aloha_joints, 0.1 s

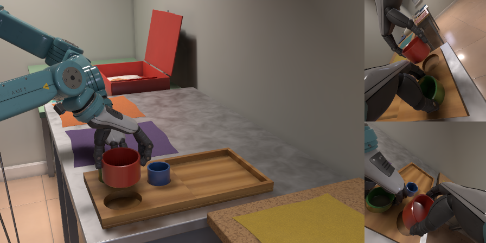R joints 55 57 -57 111 50 -62 42, 512 -236 123, -2 11 -99, 98 20 0, 77, tips 14 -1 125, 21 91 126, 5 91 125. L joints 67 1 -82 76 44 -55 27, 481 -131 54, 0 0 -100, -62 78 0, 63, tips 14 -5 125, 21 -82 125, 5 -83 125. Torso joints 333. Base. Camera 576 -1049 498, 8 94 -34, 100 -9 0
[1.166, 0.021, -1.438, 1.331, 0.769, -0.966, 0.466, 0.65, 0.014, -0.005, 0.125, 0.021, -0.082, 0.125, 0.005, -0.083, 0.125, 0.963, 0.989, -1.000, 1.941, 0.880, -1.080, 0.736, 0.80, 0.014, -0.001, 0.125, 0.021, 0.091, 0.126, 0.005, 0.091, 0.125, 0.333, 0.000, 0.000, 0.000]

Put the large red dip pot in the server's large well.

[1.166, 0.018, -1.442, 1.328, 0.763, -0.968, 0.467, 0.53, 0.014, -0.008, 0.124, 0.021, -0.080, 0.125, 0.005, -0.082, 0.125, 0.964, 0.989, -0.999, 1.942, 0.881, -1.081, 0.736, 0.65, 0.015, 0.027, 0.125, 0.020, 0.072, 0.125, 0.005, 0.081, 0.124, 0.333, 0.000, 0.000, 0.000]
